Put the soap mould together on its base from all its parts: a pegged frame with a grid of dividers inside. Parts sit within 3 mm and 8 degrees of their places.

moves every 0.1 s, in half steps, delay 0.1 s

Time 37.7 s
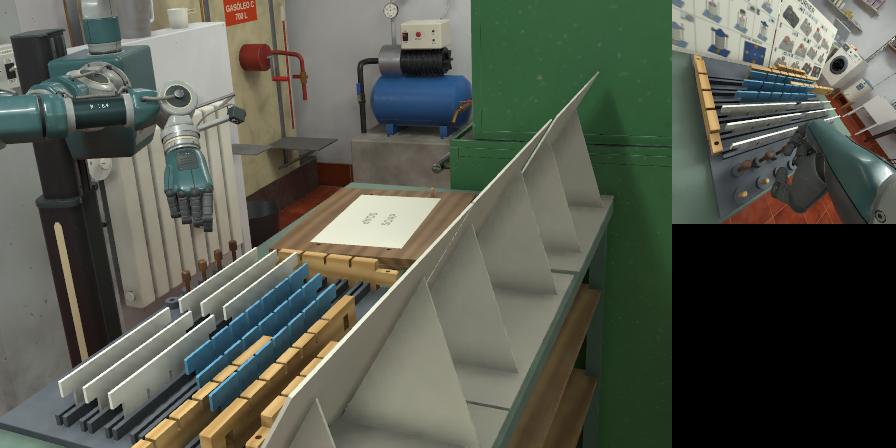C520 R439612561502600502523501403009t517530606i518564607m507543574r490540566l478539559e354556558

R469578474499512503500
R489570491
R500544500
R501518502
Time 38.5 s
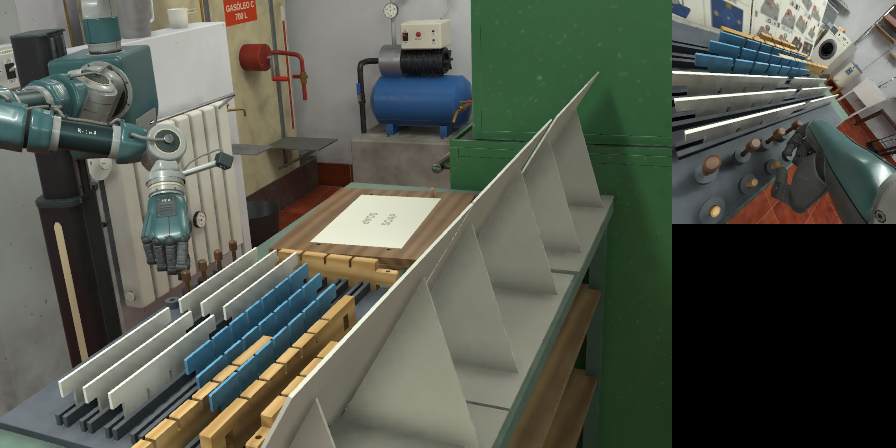C520 R432628554501600502513502401009t517530606i518564607m507543574r490540566l478539559e351553559

R501498504
hold
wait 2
R501508502
R501518502
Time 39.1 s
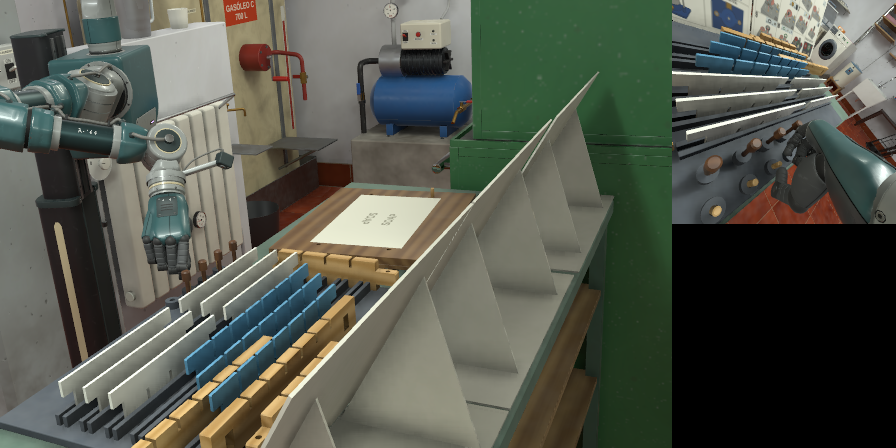C520 R432628555501600502513502401009t517530606i518564607m507543574r490540566l478539559e351553559

R501522502
R499520503
R499512503
hold
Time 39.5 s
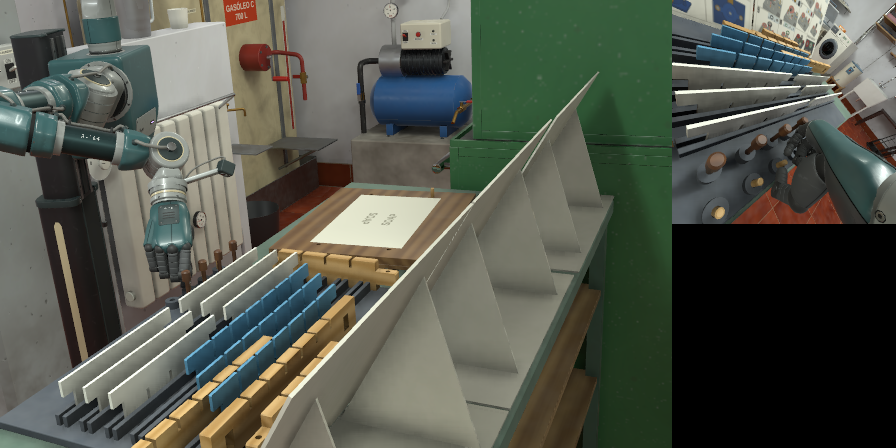C520 R432632555501600502513502401009t517530606i518564607m507543574r490540566l478539559e353554559

hold
Rt500502500i500498500
Rt500505500i500495500
hold
Ri501495500
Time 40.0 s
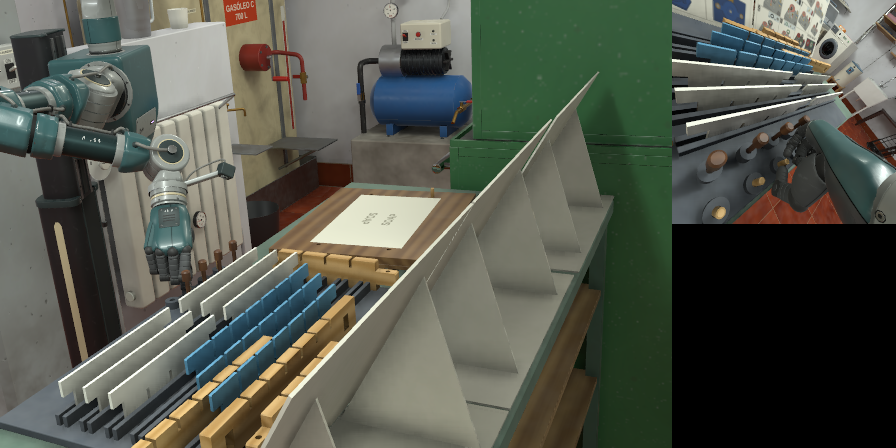C520 R432633555501600502513502401004t517533606i518561608m507543574r490540566l478539559e353554558

Ri501495500
Rt500501500i501495500
Rt500502500i500495500
Rt500499500i500500499
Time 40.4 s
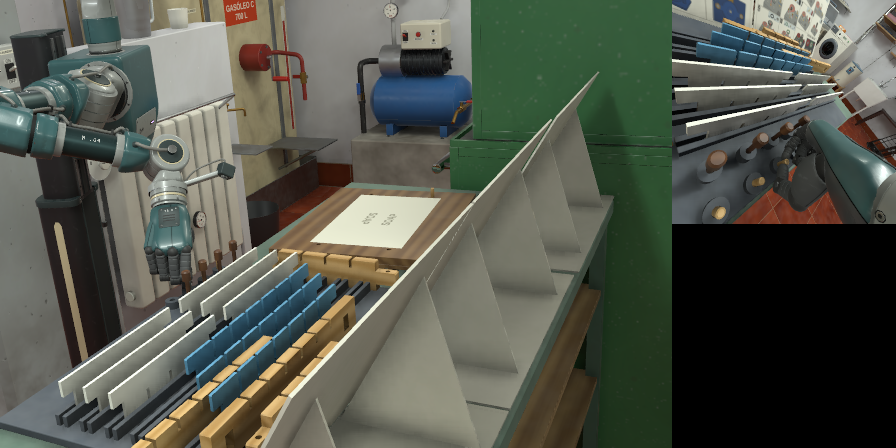C520 R432633555501600502513502401000t517535606i519556608m507543574r490540566l478539559e353554558

R499500503t500501498i500498498m500500499r500501499l501501499
Rt501502498m500500497r500500497l501501497
Rt501504498i501496499
Rm500500497r500500497
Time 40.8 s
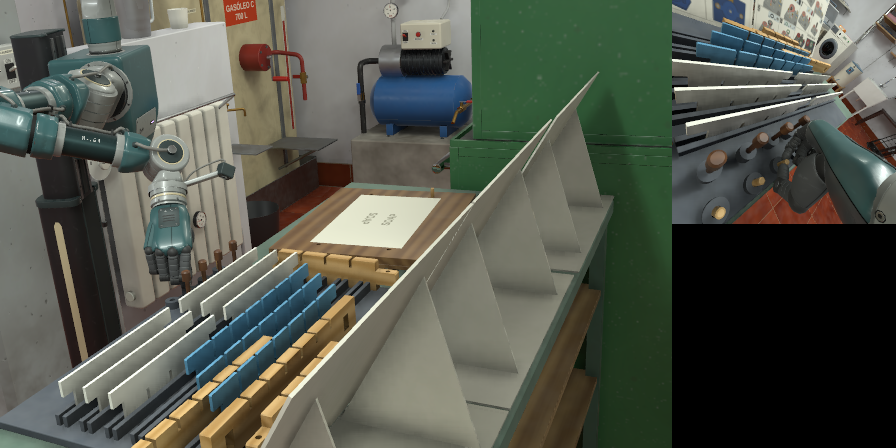C520 R432633555501600502513502401000t518535605i519555607m507543572r490540564l479539558e353554558

Rm500500497r500500497l500500498
Rm500500497l500500498
Rm500500497r500500497l500501498
R499494503m500500497l500501498
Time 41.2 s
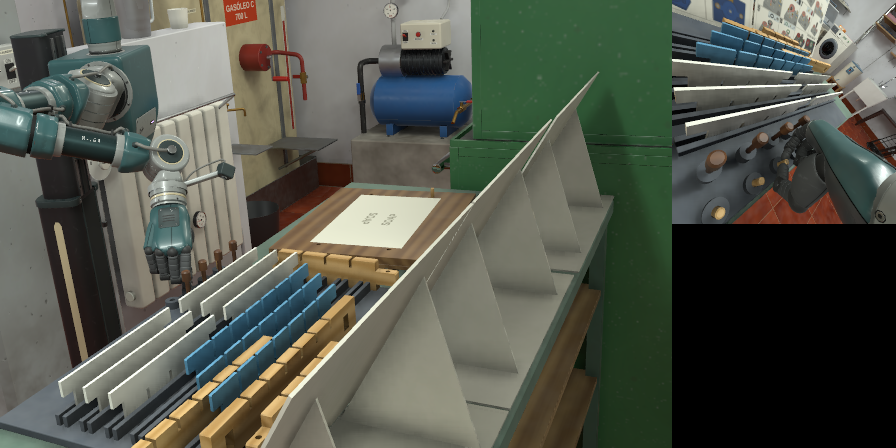C520 R432633555501600502513502401000t518535606i519555608m507543568r490540561l479540555e353554558

R499470503
R499442504m500501498r500501498l500501498
R499410504
R503396510500498500500
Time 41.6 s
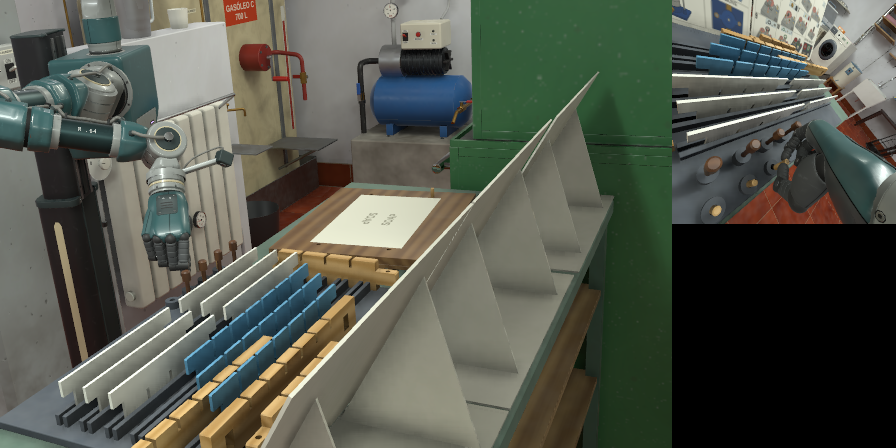C520 R432625555501600502513502401000t518536606i519554608m507544566r490541558l478541553e351553559

R524406534502488499500t500504499i500496498m500500499r500502499
R545430563500476500500
R562460583500468500500
R569480591499464498500
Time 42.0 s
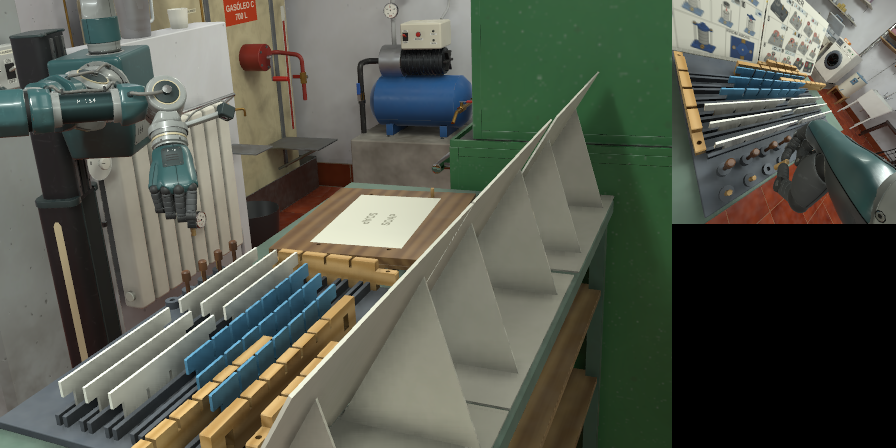C520 R436609561501600502521501402000t518536606i519554608m507544565r490542557l478541552e351554559

R573494597499462498500
R573498597499462498500
R573500597499462498500
R570498595499462498500
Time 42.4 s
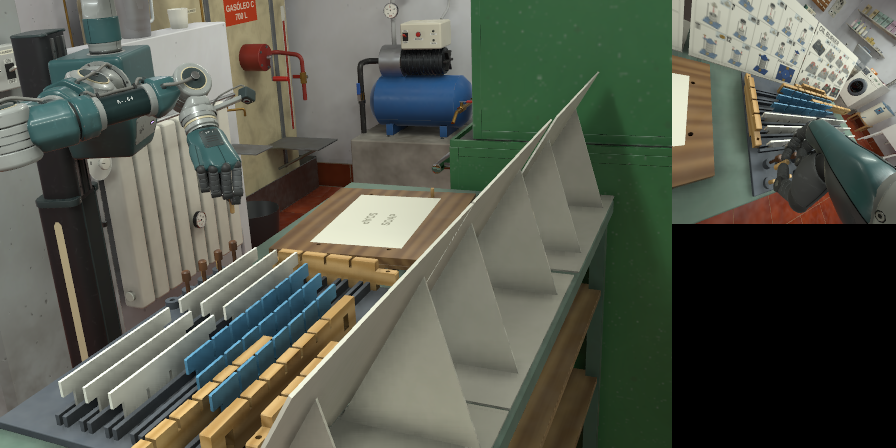C520 R453606582502600501549500413000t518536606i519554608m507544564r490543557l478541552e369563555

R570498595499462498500e604540509
R570500595499462498500e599534515
R570498595499462498500e600530523
R568500596499462498500e595530529
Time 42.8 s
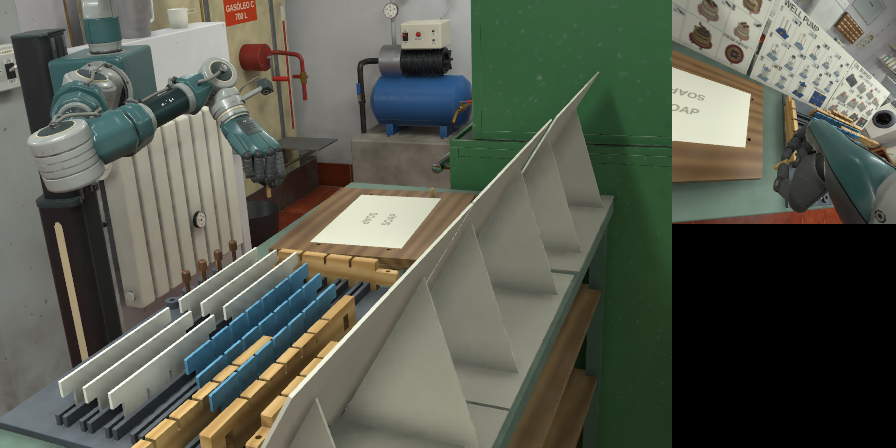C520 R467606601503600501570499429000t518536606i519554608m507544564r490543557l478541552e391572556

R568498596499462496500e591528534
R568498596499462498500e585522536
R568498596499462498500
R568498596499462498500
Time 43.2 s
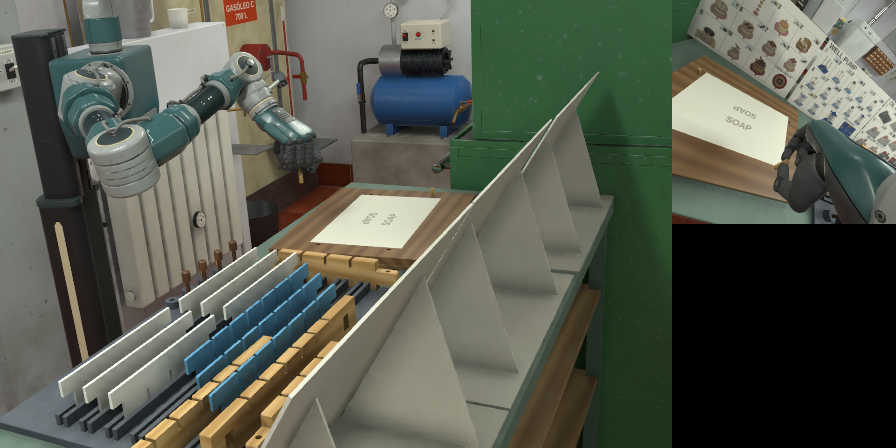C520 R481606620503600501587498450000t518536606i519554608m507544564r490543557l478541552e411578563

R568500596499462496500
R570498595499462496500
R568500596499462498500
R568502596499464498500e561502554
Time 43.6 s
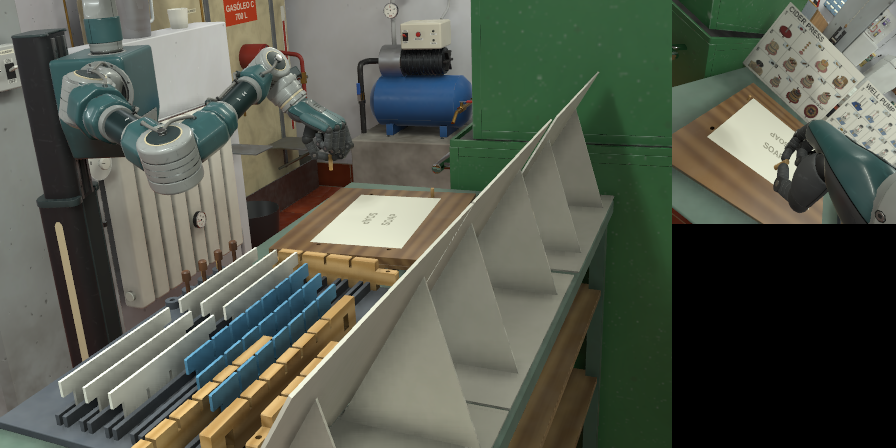C520 R496606640504600501597496475000t518536606i519554608m507544564r490543557l478541552e428581574

R568510594499464498500
R566524588499464496500
R554554571501470496500
R537580551501480497500
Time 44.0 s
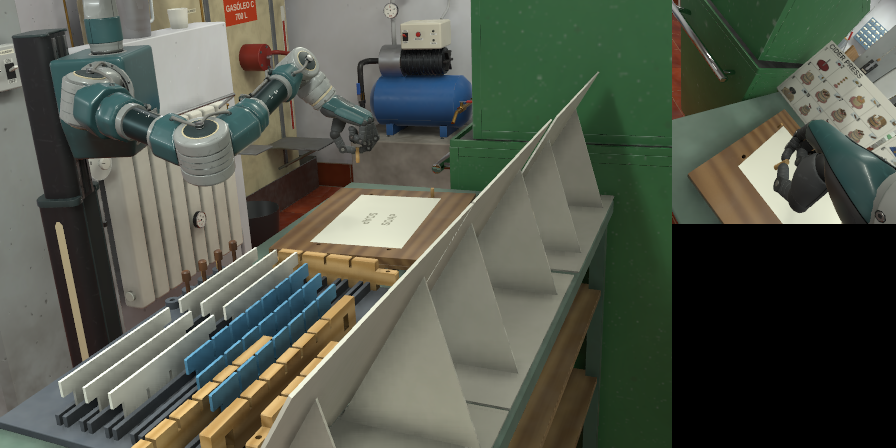C520 R510609658505600501600495501000t518536606i519554608m507544564r490543557l478541552e440582586

R519584526501490497500
R505570509
R498542501
R496516501500500500500
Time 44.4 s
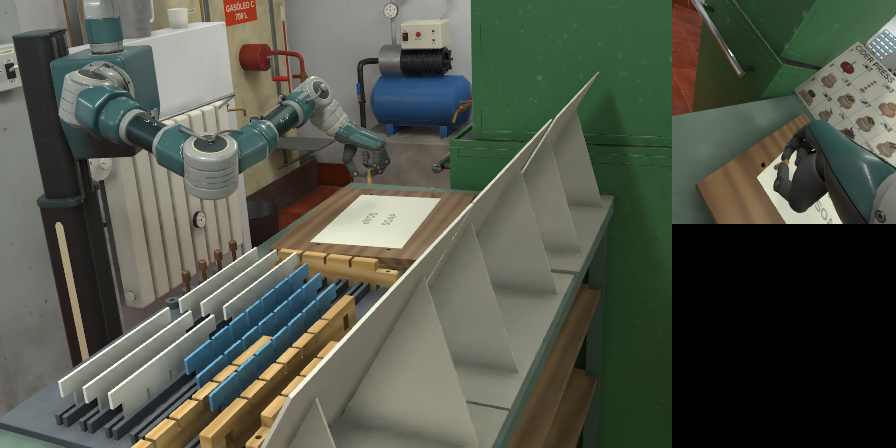C520 R513625663506600502600494508000t518536606i519554608m507544564r490543557l478541552e441590591

hold
hold
R498500501
hold
hold
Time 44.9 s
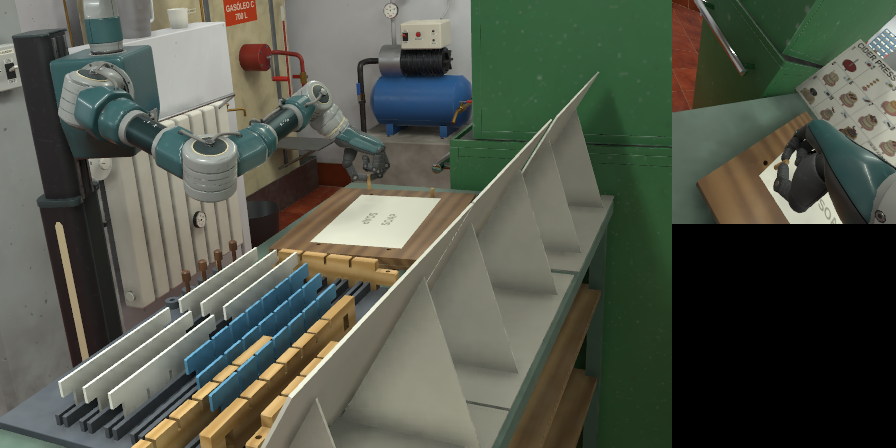C520 R513625663506600502600494508000t518536606i519554608m507544564r490543557l478541552e441591591

R496500501
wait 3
R501504508503500497500e500498500
R502510514506500494500
R504514518508500493500
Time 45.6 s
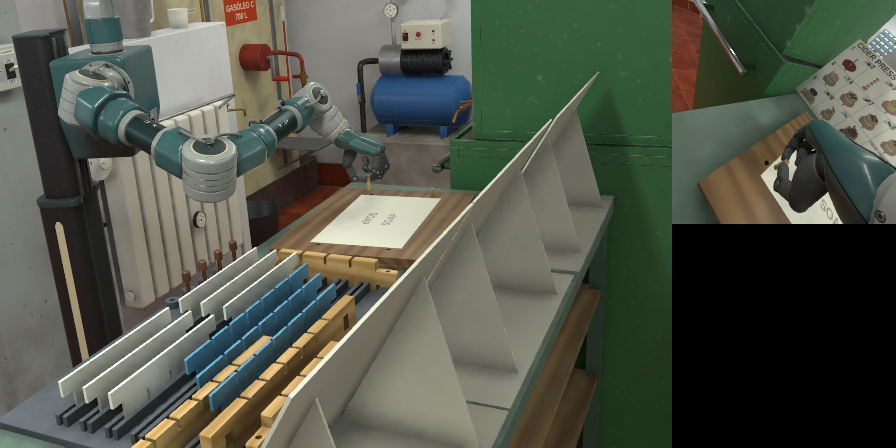C520 R513626664507600504599493508000t518536606i519554608m507544564r490543557l478541552e440591590

R503512516508500493500
R502506512
hold
hold
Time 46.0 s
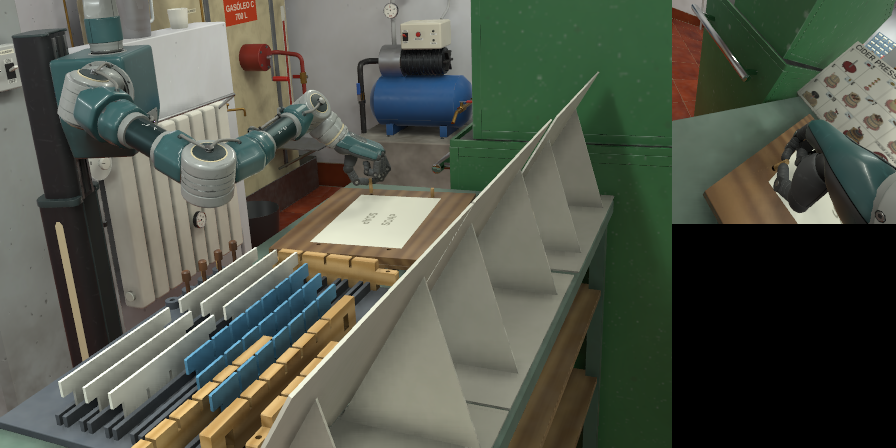C520 R514628666510599508599489507000t518536606i519554608m507544564r490543557l478541552e439593590

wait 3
R499498503
hold
hold
R499500503
hold
R499502503
R499504503
R499506503t500503499i501495497
R499506503
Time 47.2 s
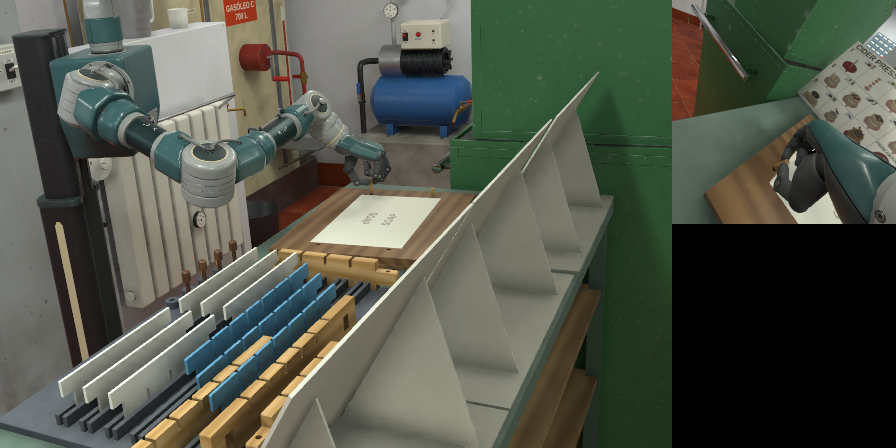C520 R514629667510599508599489507000t518536606i519554608m507544564r490543557l478541552e440594591

R499506503
R499510503
R499498503
hold
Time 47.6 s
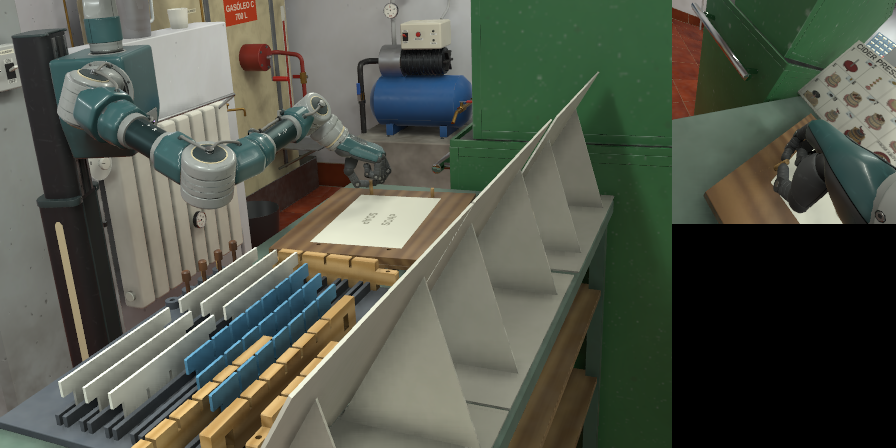C520 R514630667510599508599489507000t517535606i519554607m507544564r490543557l478541552e439594591

hold
hold
hold
R498500501
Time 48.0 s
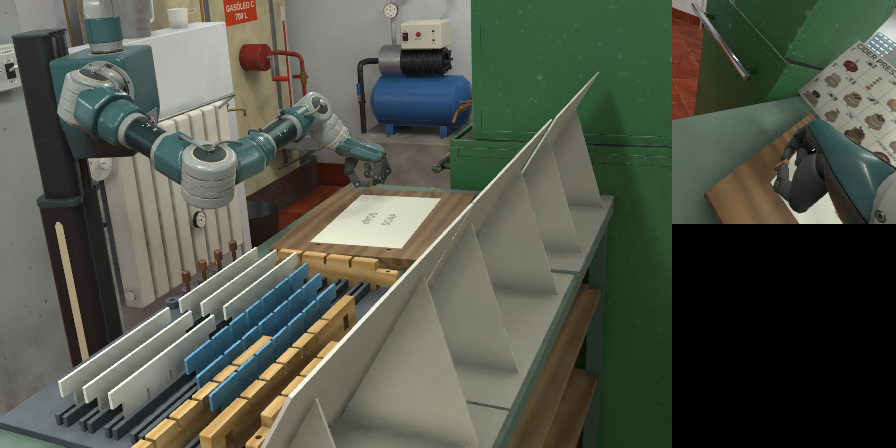C520 R514630667510599508599489507000t517535606i519554607m507544564r490543557l478541552e439594591

hold
R496496501
R496492501
R496492501
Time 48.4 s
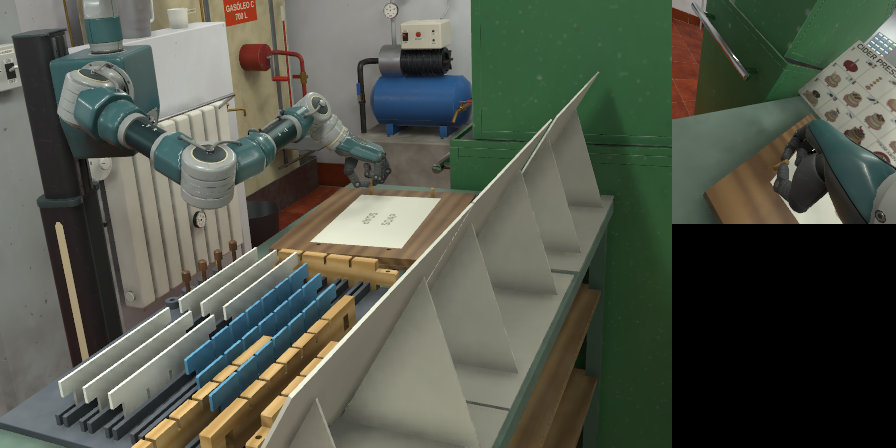C520 R514630666510599508599489507000t517535606i519554608m507544564r490543557l478541552e439594591

hold
hold
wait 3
R499500503498500501500
R499502503
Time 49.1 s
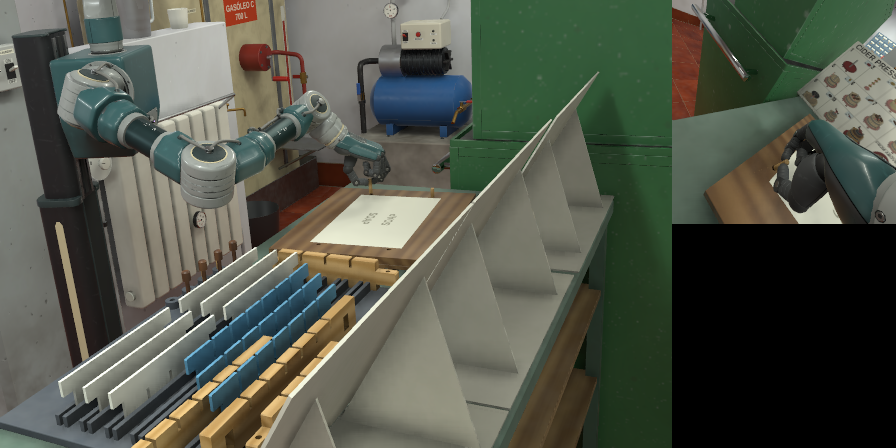C520 R514629666510599508599489507000t517535606i519554608m507544564r490543557l478541552e439594591

R499506504
R499506503
R499508503
R499510503
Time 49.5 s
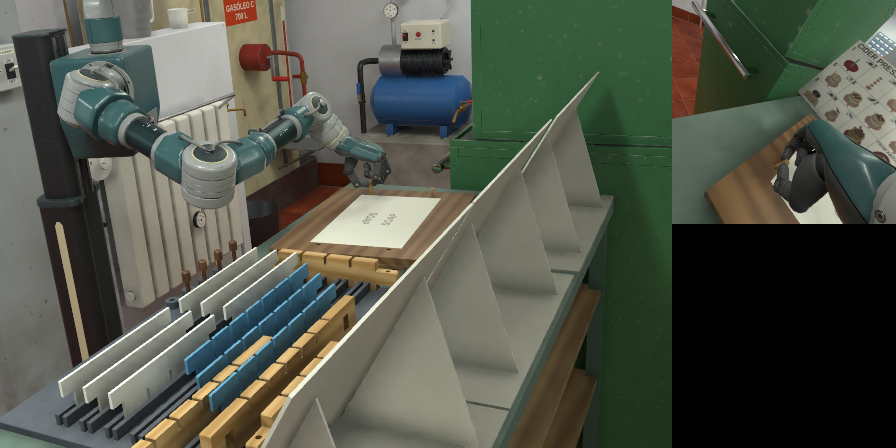C520 R514630666510599508599489507000t517535606i519554607m507544564r490543557l478541552e440594591

R499512503
R499512503
hold
R496504501
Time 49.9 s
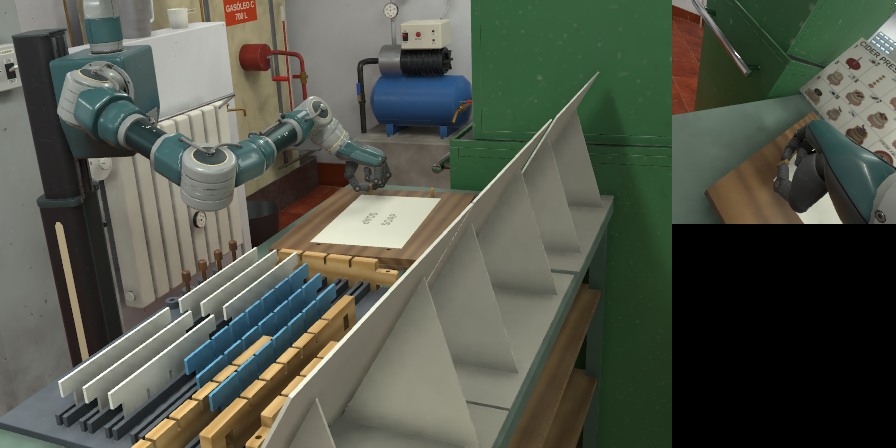C520 R514632666510599508599490507000t517535606i519554607m507544564r490543557l478541552e439595591

hold
hold
Ri501496498
Rt500502499i500498499
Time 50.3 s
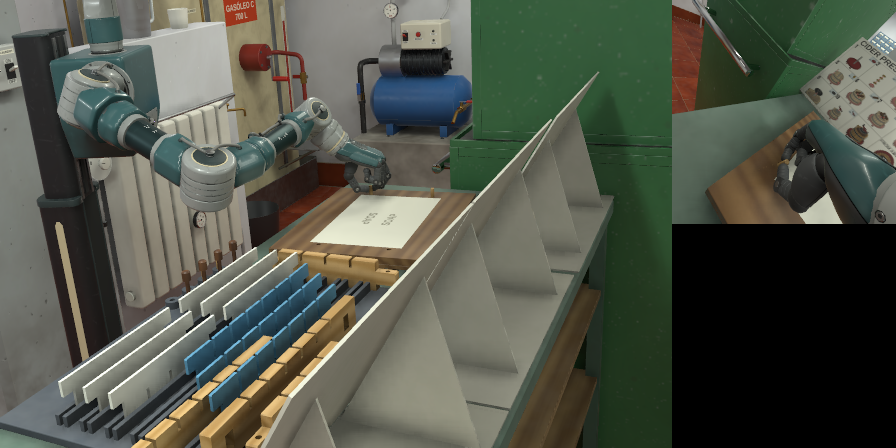C520 R514632666510599508599489507000t517535606i519554608m507544564r490543557l478541552e439596591

R499498503t500499500i499500500
Ri500501500
Rt500498500i500502500
Rt500497500i500502499
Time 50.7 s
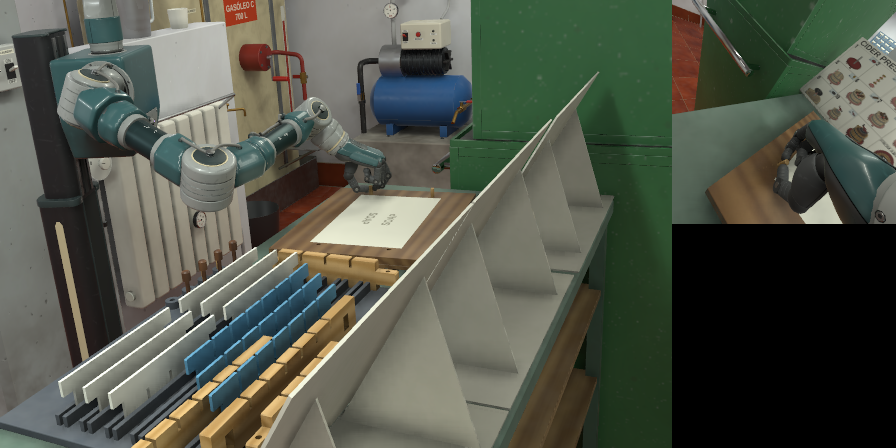C520 R514632667510599508599490507000t517534606i519555608m507544564r490543557l478541552e439595591

Rt500496500i500503499
Rt500496500i499507500m500499504r500498503l501498502
Rt500499500m500500506r500497504l500499504
Rm500500506r500497504l500499503
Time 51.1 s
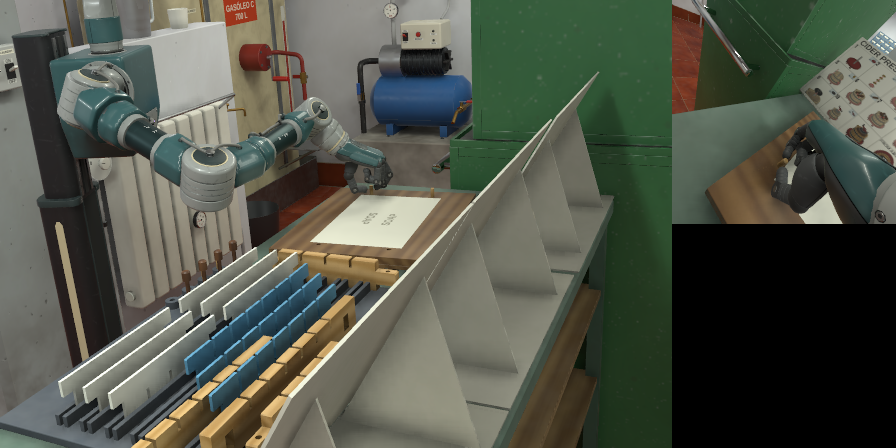C520 R514632666510599508599489507007t517530606i518561607m507543566r490541559l479540553e439595591

Rm499500506r500500505
Rl500500502
Rr500501503
R499482503r500500502
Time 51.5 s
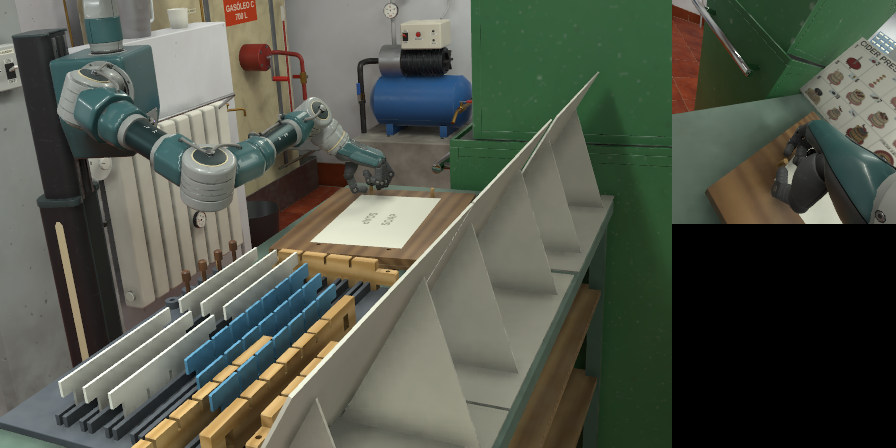C520 R514632666510599508599489507008t517531606i518563608m506543573r490540564l478540556e439595591

R499454503r500500502l500500502
R495422497500502500500
R487402492500504500500l501499502e512452490
R469412470500514500500m500500501
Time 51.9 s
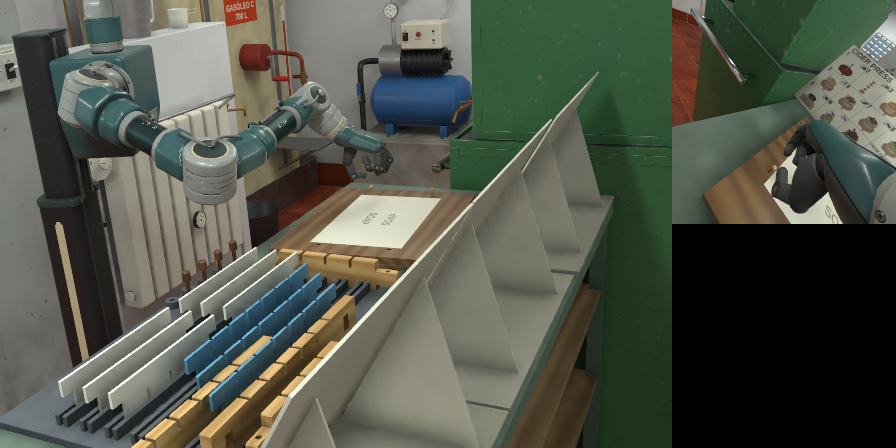C520 R514622666510599508599489506008t517531606i518563608m506543573r490540566l478540558e440592591

R450438440501526502500
R434470416501536504500
R427486408501540504500
R425496408499542504500e445490444
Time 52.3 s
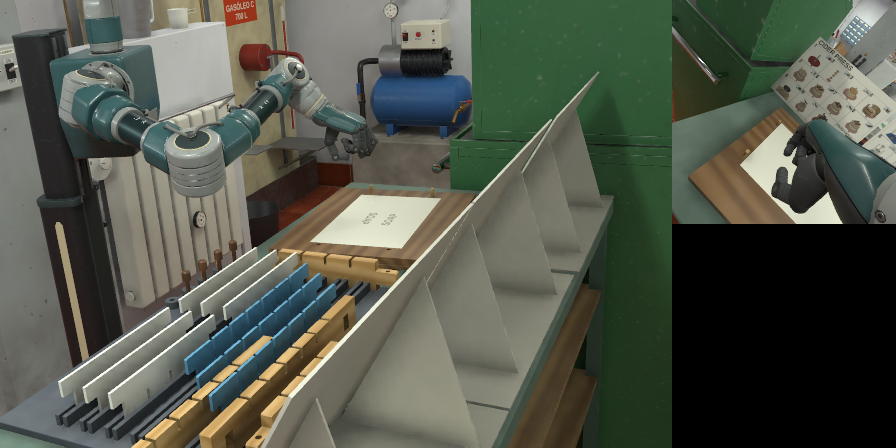C520 R504611653510599506599490487008t517531606i518564608m506543574r490540566l479539559e436586583

R425500410500542506500
R427500410500540506500
R427502408501540504500
R427500408501540504500
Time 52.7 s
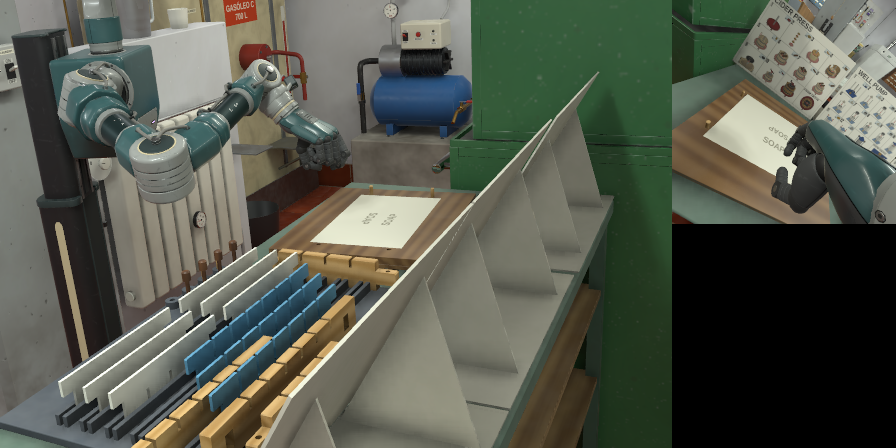C520 R489610634509600504591494460008t517531606i518564608m506543574r490540566l479539559e424584572

R425500408499540504500
R425500408500542506500e419472456
R427500408499542504500
R427500408501540504500
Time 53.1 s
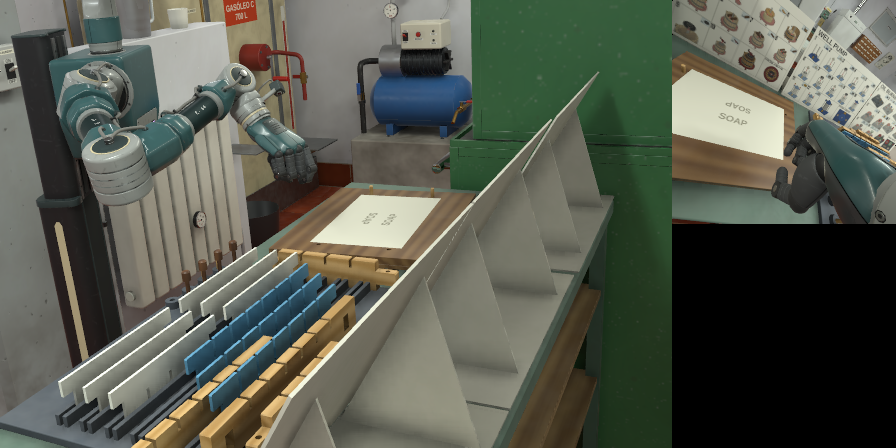C520 R475610614507600503576496436008t517531606i518564608m506543574r490540566l479539559e409581563

R427500408501540504500
R427498408499540504500
R427500410500540506500
R426500412500540506500
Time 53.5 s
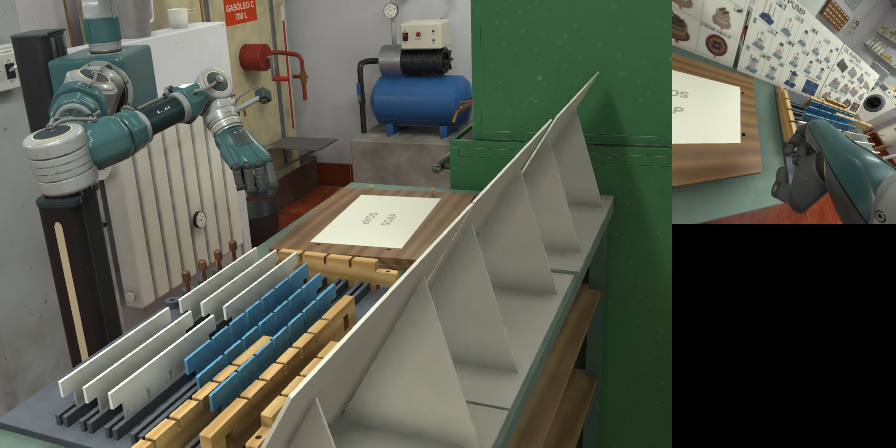C520 R460611595505600502555499417008t517531606i518564608m506543574r490540566l479539559e389573556

R427498410501540504500
R427502410501540504500
R427508410499540504500
R437532421499534503500
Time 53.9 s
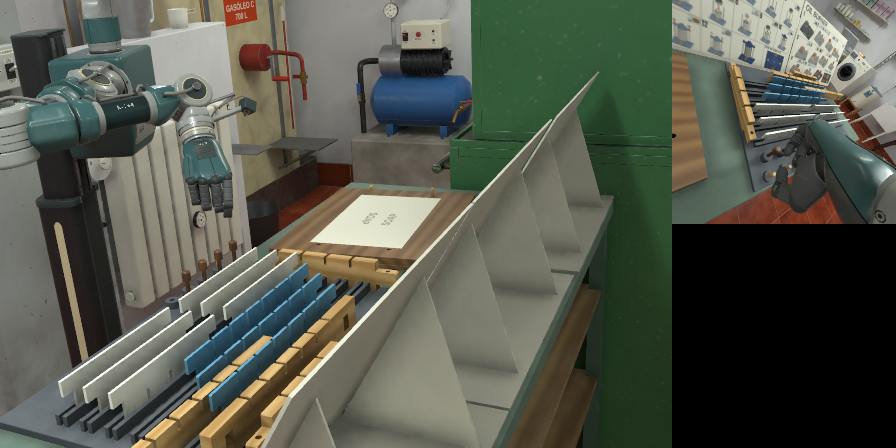C520 R445611576502600502530501405008t517531606i518564608m506543574r490540566l479539559e368562555

R452560440499526503500e451472511
R471574463501516502500
R489572485
R497550499498502501500
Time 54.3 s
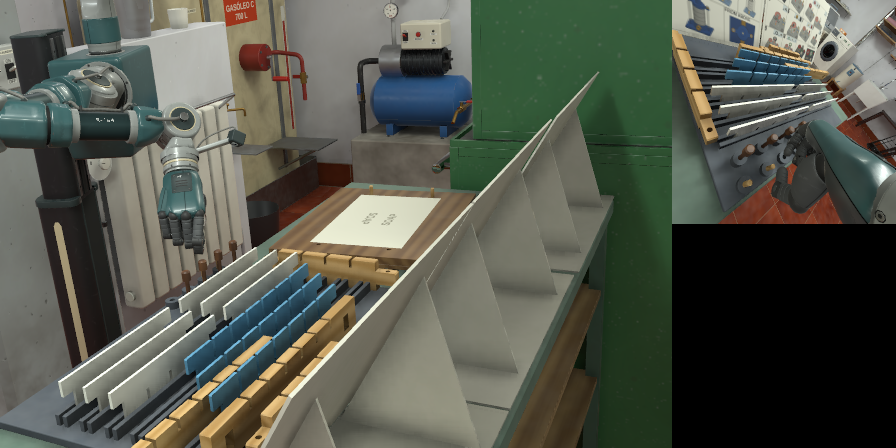C520 R437623565501600502514502401008t517531606i518564608m506543574r490540566l479539559e358556557

R499524504
hold
hold
hold
hold
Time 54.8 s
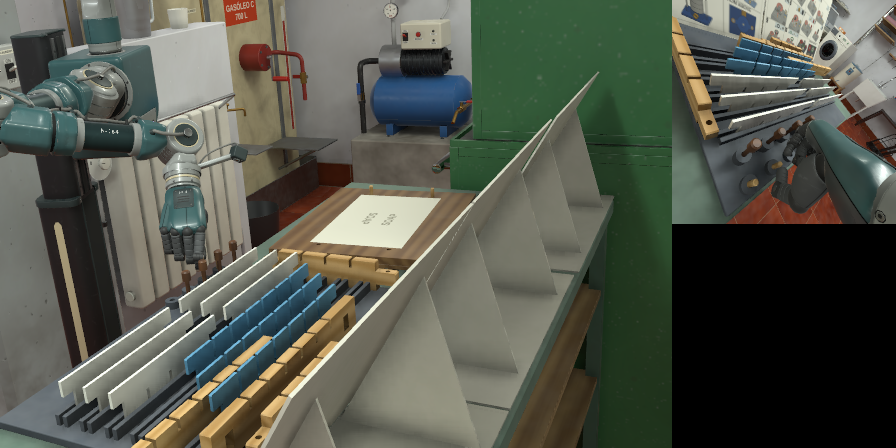C520 R437628565501600502513502401008t517531606i518564608m506543574r490540566l479539559e360557557

hold
R501498504
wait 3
R496508501
R496518501
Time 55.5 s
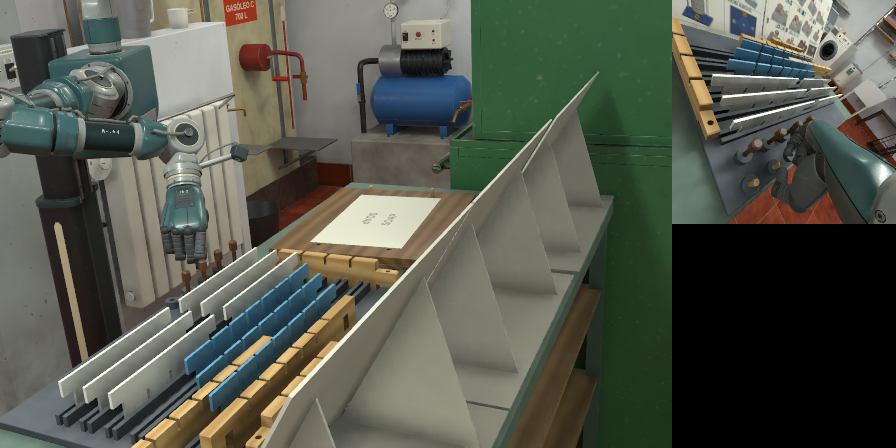C520 R437628565501600502513502401008t517531606i518564608m506543574r490540566l479539559e360557556

R496522501
R499520503
R499512503
hold
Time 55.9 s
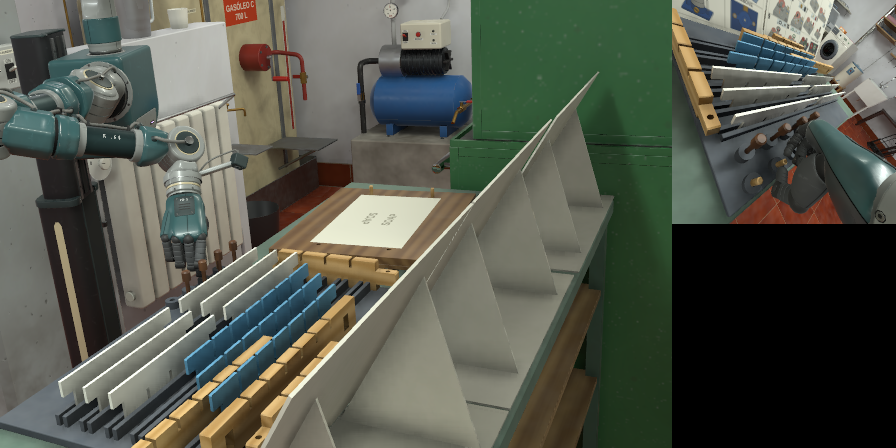C520 R437632565501600502513502401008t517531606i518564608m506543574r490540566l479539559e361558556

hold
Rt500503500i500497500
Rt500505500i500495500
hold
Ri500495500
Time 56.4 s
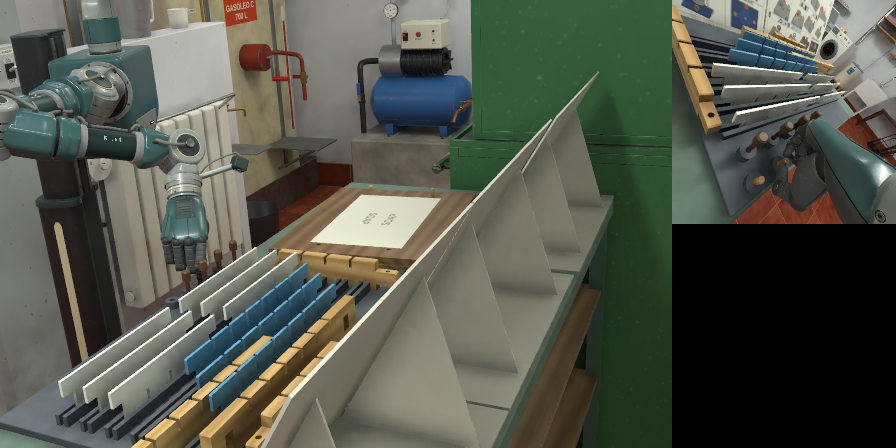C520 R437633565501600502513502401003t517534606i518561608m506543574r490540566l479539559e361558556

Ri500495500
Rt500501500i500495500
Rt500502500i501495499
Rt500499500i500498499
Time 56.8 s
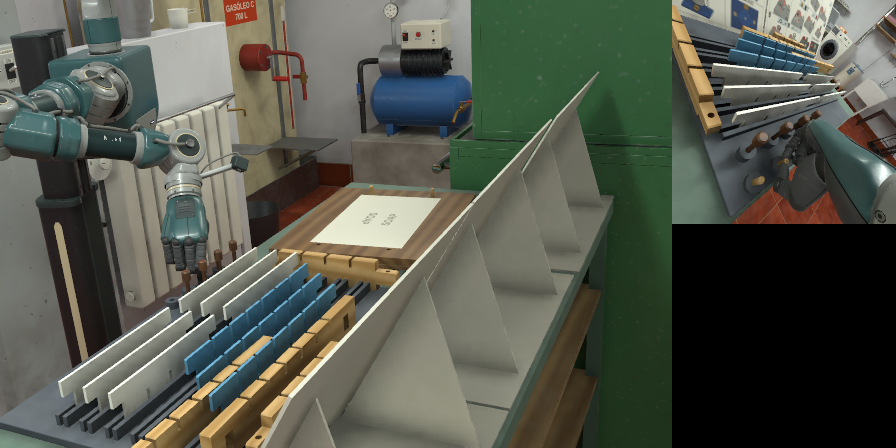C520 R437633565501600502513502401000t517535606i518556609m506543574r490540566l479539559e361558556

R499500503t501501498i501497497m500501498r500500498l500500498
Rt501502498m500500497r500500497
Rt501504498i501496498m500500497l501500497
Rm500500497r500500497
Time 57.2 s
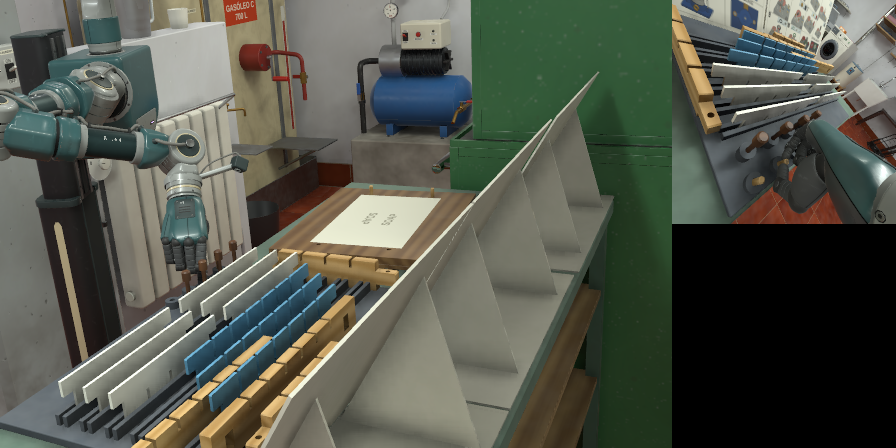C520 R437633565501600502513502401000t518535606i519555607m506543572r490540564l479539558e361558556

Rm500500497r500500497l501501498
Rm500500497l500500498
Rm500500497r500500497l500500498
R499494503m500500497l500500498
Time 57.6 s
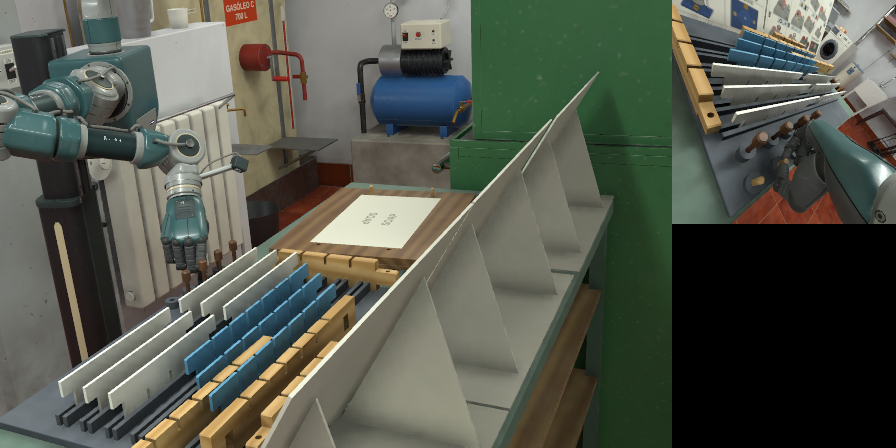C520 R437633565501600502513502401000t518536606i519555608m506543568r491540561l479539555e361558556

R499470503
R499440503m500501498r499501498l500501499
R499408504
R506394506500498500500
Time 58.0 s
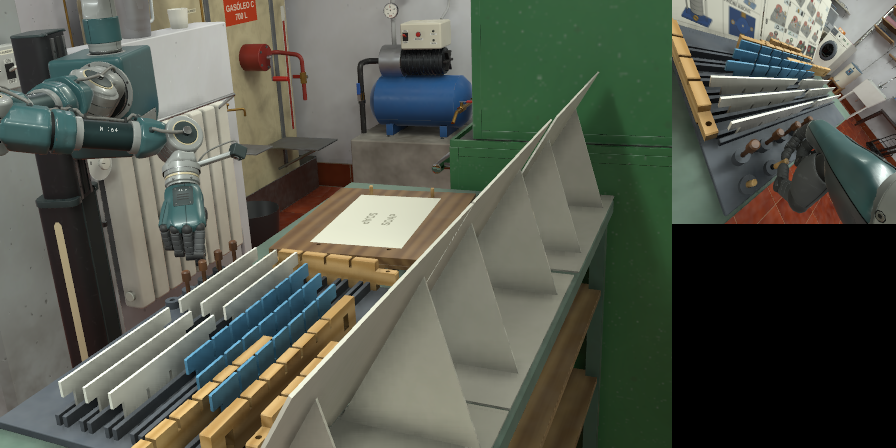C520 R437625565501600502513501401000t518536606i519555608m506544565r490541559l479540553e359556557

R536406516500486500500m500500499r500501499l500501499
R573432525500472500500
R600462531500464500500
R610482534499460498500
